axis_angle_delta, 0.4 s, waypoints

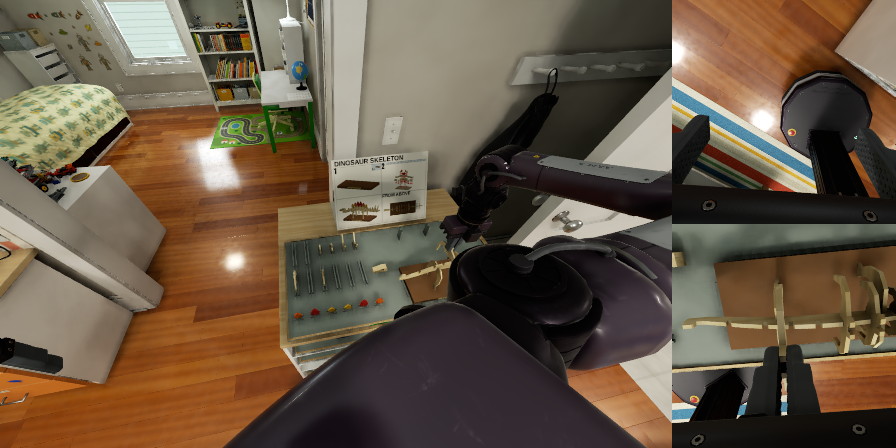R 197 -576 1039, 0 0 -100, -50 -87 0, 4. L 420 275 1221, 0 0 -100, 0 -100 0, 110. Base. Head -40 48. Camera 113 -52 1587, 51 -43 -75, -64 -77 0

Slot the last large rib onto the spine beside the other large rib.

right position: -2.4 -3.0 -2.0; rotation: -0.03 0.08 1.00 0.4; gripper: 0.0
left position: 0.0 0.1 -0.1; rotation: -0.82 -0.53 0.21 0.1
base: 0.0 0.0 0.0
head: 0.1 0.0
